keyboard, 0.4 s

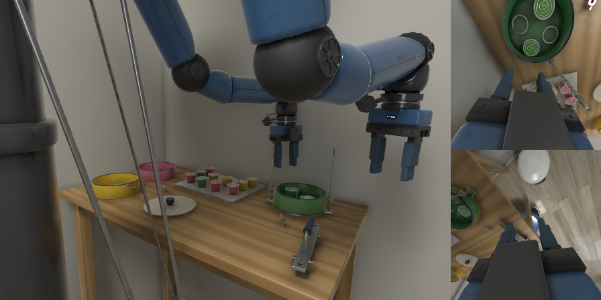R 335 135 523, 0 100 0, 51 0 -86, 50. L 198 200 849, 3 100 -4, -91 1 -41, 50. Base. Camera 317, 0 19 98, 100 -2 0

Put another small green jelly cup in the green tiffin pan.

L> a74 r5 w48 k3 q7 l2
